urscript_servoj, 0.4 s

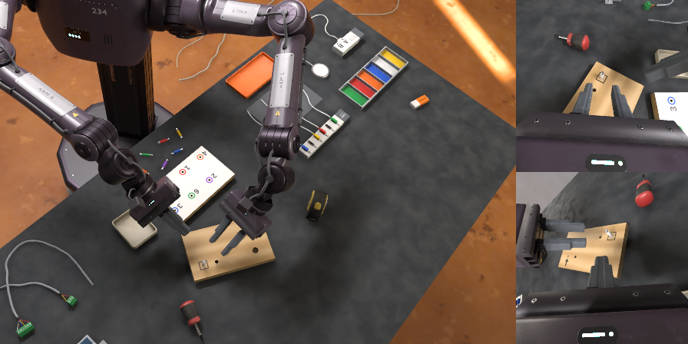R joints 99 -13 -103 55 -28 7 140, 592 324 73, 32 74 -59, 60 -64 -48, 0. L joints -31 117 14 85 -20 38 88, 614 414 72, 54 -46 -71, -64 -77 1, 30. Torso joints 591. Camera 1066 391 1185, -51 7 -86, -10 98 14
servoj([1.7230, -0.2274, -1.7941, 0.9648, -0.4854, 0.1283, 2.4446]) # right
rq_move(255) # right
servoj([-0.5478, 2.0464, 0.2406, 1.4917, -0.3532, 0.6594, 1.5413]) # left
rq_move(185) # left
set_torso([0.591])

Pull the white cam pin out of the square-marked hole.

servoj([1.7167, -0.2337, -1.7970, 0.9561, -0.4818, 0.1259, 2.4410]) # right
servoj([-0.5554, 2.0425, 0.2444, 1.4965, -0.3454, 0.6478, 1.5410]) # left
